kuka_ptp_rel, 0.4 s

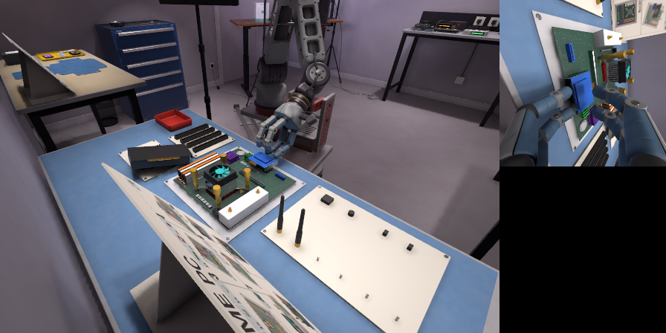R joints -47 27 113 -81 40 131, 850 333 54, 75 -13 -65, 61 -25 76, 29, tips 18 -23 146, 18 22 146, -18 22 146, -18 -22 146. Torso joints 260. Base. Camera 1381 662 439, -65 -49 -59, -60 80 -1

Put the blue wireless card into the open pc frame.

PTP_REL {A1 -1.24, A2 2.25, A3 2.22, A4 -7.55, A5 2.31, A6 3.39}
GRIP(27.0)
SET_thumb({thumb_x 0.0, thumb_y 0.0, thumb_z 1.0})
SET_index({index_x 0.0, index_y 2.1, index_z 1.2})
SET_middle({middle_x 0.0, middle_y 2.2, middle_z 1.2})
SET_ring({ring_x 0.0, ring_y -2.4, ring_z 1.3})
